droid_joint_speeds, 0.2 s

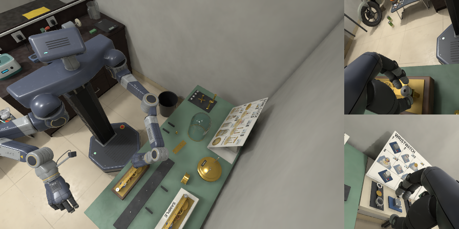R joints 105 96 -79 125 54 -53 49, 435 -422 257, 35 -21 -91, 89 -23 39, 34, tips 14 22 124, 24 71 125, 6 71 125, -10 40 66, -21 39 59. L joints -14 82 -77 23 110 -100 -108, 501 -87 89, 0 0 -100, 84 54 0, 20, tips 16 -29 124, 23 -64 125, 6 -63 125, -10 -43 56, -22 -42 51. Torso joints 535. Base. Camera 775 -260 1108, -27 46 -85, 80 59 7

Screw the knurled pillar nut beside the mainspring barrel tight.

[0.01, 0.00, 0.00, -0.01, 0.01, 0.01, -0.01, 0.65, 0.000, 0.000, 0.000, 0.000, 0.000, 0.000, 0.000, 0.000, 0.000, 0.000, 0.000, 0.000, 0.000, 0.000, 0.000, 0.74, -0.20, 0.01, 1.26, -0.03, 0.92, 1.58, 0.81, 0.000, 0.000, 0.000, 0.000, 0.000, 0.000, 0.000, 0.000, 0.000, 0.000, 0.000, 0.000, 0.000, 0.000, 0.000, -0.002, 0.000, 0.000, 0.00]
